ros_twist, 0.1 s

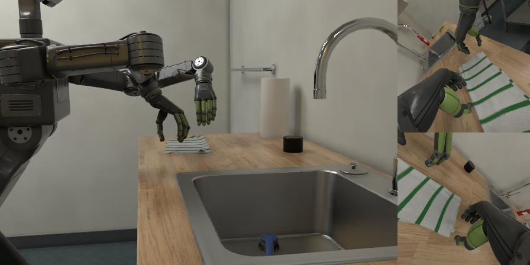R 434 -28 964, -4 -11 -99, 96 -28 -1, 45, tips 15 17 124, 21 77 126, 4 77 126, -13 77 121, -28 79 109. L 552 143 994, -1 -1 -100, 11 99 -1, 45, tips 15 -17 124, 21 -77 125, 4 -77 126, -12 -78 122, -28 -80 109. Camera 341 -1313 1174, 14 98 -15, 99 -14 -1

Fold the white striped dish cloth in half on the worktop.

right_twist: {linear: {x: -0.005, y: 0.001, z: 0.043}, angular: {x: 0.04, y: 0.03, z: 0.34}}
right_gripper: {position: 0.046}
right_thumb: {thumb_x: 0.000, thumb_y: 0.000, thumb_z: 0.000}
right_index: {index_x: 0.000, index_y: 0.000, index_z: 0.000}
right_middle: {middle_x: 0.000, middle_y: 0.000, middle_z: 0.000}
right_ring: {ring_x: 0.000, ring_y: 0.000, ring_z: 0.000}
right_little: {little_x: 0.000, little_y: 0.000, little_z: 0.000}
left_twist: {linear: {x: 0.000, y: 0.000, z: 0.000}, angular: {x: 0.00, y: 0.00, z: 0.00}}
left_gripper: {position: 0.045}
left_thumb: {thumb_x: 0.000, thumb_y: 0.000, thumb_z: 0.000}
left_index: {index_x: 0.000, index_y: 0.000, index_z: 0.000}
left_middle: {middle_x: 0.000, middle_y: 0.000, middle_z: 0.000}
left_ring: {ring_x: 0.000, ring_y: 0.000, ring_z: 0.000}
left_little: {little_x: 0.000, little_y: 0.000, little_z: 0.000}
